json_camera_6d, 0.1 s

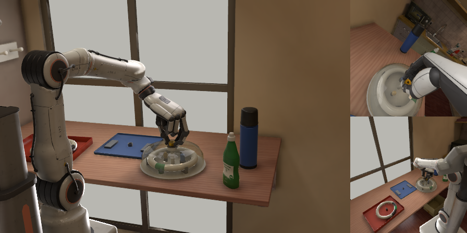R -10 90 1520, 5 94 33, 93 7 -35, 14, tips 22 46 176, 33 78 178, 10 85 178, -15 61 79, -31 59 72. Base. Camera 1433, -3 -95 -31
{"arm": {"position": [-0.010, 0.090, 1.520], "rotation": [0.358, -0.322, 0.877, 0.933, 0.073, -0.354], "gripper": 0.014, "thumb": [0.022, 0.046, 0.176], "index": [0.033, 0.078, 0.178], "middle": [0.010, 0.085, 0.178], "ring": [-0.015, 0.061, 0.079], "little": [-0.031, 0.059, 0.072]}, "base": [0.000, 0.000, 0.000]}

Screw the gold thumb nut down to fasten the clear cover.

{"arm": {"position": [-0.011, 0.091, 1.522], "rotation": [0.725, -0.249, 0.642, 0.688, 0.201, -0.698], "gripper": 0.000, "thumb": [0.023, 0.061, 0.171], "index": [0.032, 0.070, 0.175], "middle": [0.008, 0.075, 0.174], "ring": [-0.015, 0.061, 0.079], "little": [-0.031, 0.059, 0.072]}, "base": [0.000, 0.000, 0.000]}
